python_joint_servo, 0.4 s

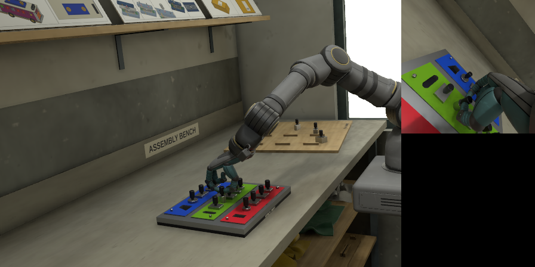R joints -30 51 48 76 -81 68 96, 423 436 45, 5 0 -100, 100 0 5, 3, tips 15 26 90, 15 47 92, 6 37 53. Torso joints 442. Base. Camera -134 1381 433, 52 -83 -21, -85 -51 -10
arm.servo_j([-0.517, 0.887, 0.839, 1.325, -1.408, 1.185, 1.673])
arm.gripper.move(0.003)
arm.move_thumb(0.015, 0.026, 0.090)
arm.move_index(0.015, 0.047, 0.092)
arm.move_middle(0.006, 0.037, 0.053)
torso.move(0.442)
base.move(0.000, 0.000, 0.000)

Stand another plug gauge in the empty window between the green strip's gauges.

arm.servo_j([-0.522, 0.899, 0.826, 1.336, -1.420, 1.170, 1.695])
arm.gripper.move(0.000)
arm.move_thumb(0.016, 0.032, 0.088)
arm.move_index(0.016, 0.042, 0.089)
arm.move_middle(0.006, 0.038, 0.053)
